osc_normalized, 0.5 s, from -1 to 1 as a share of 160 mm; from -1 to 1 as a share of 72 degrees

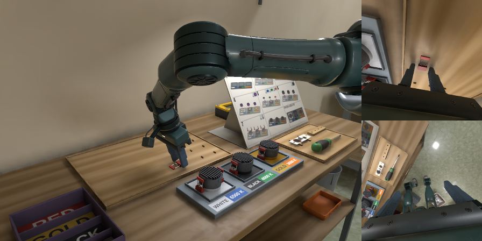R 399 -119 311, 0 0 -100, 0 -100 0, 110. L 247 582 28, 22 -23 -95, 73 69 0, 35. Base. Camera -494 521 447, 93 7 -37, 8 -100 1

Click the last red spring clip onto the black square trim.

[0.000, 0.000, 0.000, 0.000, 0.000, 0.000, -1.00, -0.025, 0.026, 0.056, -0.196, -0.180, 0.002, 0.37, 0.000, 0.000, 0.000]
